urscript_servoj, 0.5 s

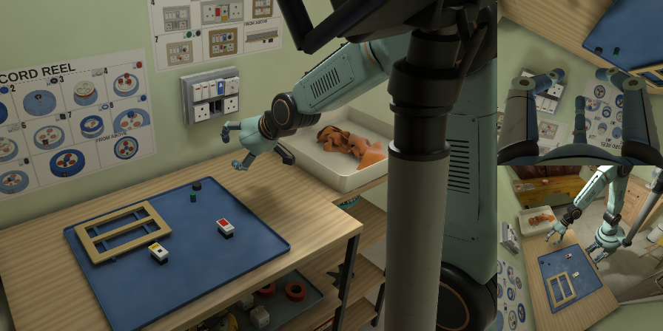R joints -2 -2 123 8 0 -95, 527 23 163, 74 3 -67, 0 100 5, 54, tips 0 -35 147, 30 18 147, -30 17 146. Torso joints 149. Base. Camera -199 530 663, 68 -51 -53, -59 -81 1
servoj([-0.0407, -0.0335, 2.1472, 0.1341, -0.0021, -1.6516])
rq_move(158)
set_thumb([0.000, -0.035, 0.147])
set_index([0.030, 0.018, 0.147])
set_middle([-0.030, 0.017, 0.146])
set_torso([0.149])
set_base([0.000, 0.000, 0.0000])

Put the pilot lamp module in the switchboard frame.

servoj([-0.0992, 0.0130, 1.9796, 0.3318, 0.5809, -2.3953])
rq_move(159)
set_index([0.031, 0.018, 0.147])
